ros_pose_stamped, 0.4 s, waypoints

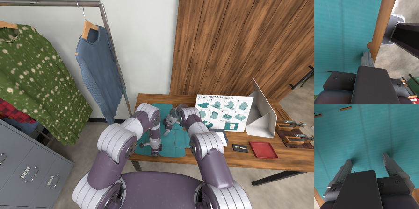R 548 -23 23, 1 26 -97, 100 0 1, 94. L 337 41 18, -14 0 -99, -99 -1 14, 0. Base. Camera 23 5 907, 67 5 -74, 7 -100 0
right_pose: {position: {x: 0.5482, y: -0.0232, z: 0.0230}, orientation: {x: -0.699, y: -0.703, z: -0.095, w: 0.091}}
right_gripper: {position: 0.0940}
left_pose: {position: {x: 0.3373, y: 0.0415, z: 0.0183}, orientation: {x: 0.708, y: -0.702, z: -0.049, w: 0.050}}
left_gripper: {position: 0.0000}
base: {forward: 0.0000, left: 0.0000, turn_left: 0.000}

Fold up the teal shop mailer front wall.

right_pose: {position: {x: 0.5474, y: -0.0233, z: 0.0117}, orientation: {x: -0.700, y: -0.702, z: -0.096, w: 0.090}}
left_pose: {position: {x: 0.3365, y: 0.0415, z: 0.0090}, orientation: {x: 0.709, y: -0.702, z: -0.047, w: 0.049}}
left_gripper: {position: 0.0003}
